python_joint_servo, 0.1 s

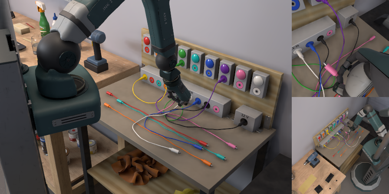R joints -14 46 121 -7 71, 506 147 961, -4 57 -82, 62 -63 -48, 0, tips 17 39 106, 20 54 108, 6 45 63. Torso joints 824. Base. Camera -62 -852 1656, 35 79 -51, 91 -41 -1
arm.servo_j([-0.239, 0.800, 2.118, -0.128, 1.241])
arm.gripper.move(0.000)
arm.move_thumb(0.017, 0.039, 0.106)
arm.move_index(0.020, 0.054, 0.108)
arm.move_middle(0.006, 0.045, 0.063)
torso.move(0.824)
base.move(0.000, 0.000, 0.000)

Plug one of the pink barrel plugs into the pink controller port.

arm.servo_j([-0.111, 0.857, 1.986, 0.020, 1.292])
arm.move_thumb(0.019, 0.049, 0.100)
arm.move_index(0.021, 0.044, 0.102)
